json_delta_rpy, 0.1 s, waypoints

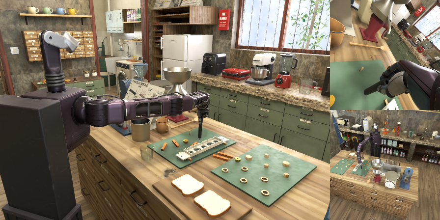R 639 -448 1024, 0 0 -100, 100 3 0, 12, tips 13 28 105, 20 51 105, 5 53 106, -8 34 49, -18 34 44. Base. Camera -611 -648 1537, 90 30 -33, 32 -95 -1

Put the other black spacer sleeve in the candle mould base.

{"arm": {"position": {"x": -2.0, "y": 21.7, "z": 48.2}, "rotation": {"roll": 0.0, "pitch": -0.1, "yaw": 0.2}, "grip": 0.00, "thumb": {"thumb_x": 1.0, "thumb_y": 14.5, "thumb_z": -5.0}, "index": {"index_x": -0.8, "index_y": -5.1, "index_z": -2.1}, "middle": {"middle_x": -0.1, "middle_y": -9.0, "middle_z": -4.0}, "ring": {"ring_x": -1.0, "ring_y": 1.0, "ring_z": -0.7}, "little": {"little_x": 0.0, "little_y": 0.9, "little_z": -0.8}}, "base": {"forward": 0.0, "left": -0.1, "turn_left": 0.0}}
